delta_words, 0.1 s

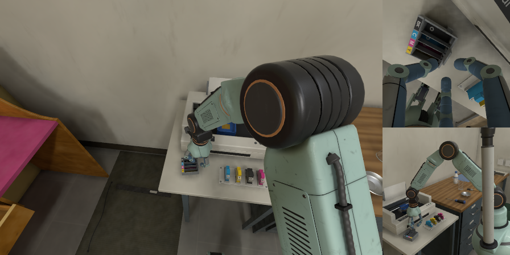R 33 670 361, 0 100 0, 100 0 7, 30, tips 0 -23 146, 20 11 147, -20 11 147. Base. Camera 751, 0 78 63, 100 0 0

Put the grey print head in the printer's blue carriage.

R right 1 down 17 away 7 tipaway 0 open 1t500500500i500500499m500500499
